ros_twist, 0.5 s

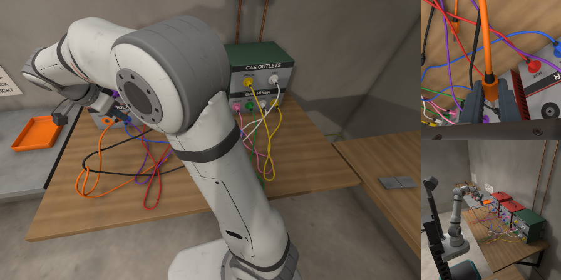R 533 285 233, 33 -34 -88, 72 69 0, 16. Base. Head -15 47. Camera 1 129 624, 66 -17 -73, -25 -97 0

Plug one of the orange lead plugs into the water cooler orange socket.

twist: {linear: {x: 0.199, y: 0.204, z: -0.009}, angular: {x: 0.02, y: 0.02, z: 0.55}}
gripper: {position: 0.000}
cmd_vel: {linear: {x: 0.000, y: 0.000}, angular: {z: 0.000}}
head: {pan: 0.00, tilt: 0.00}
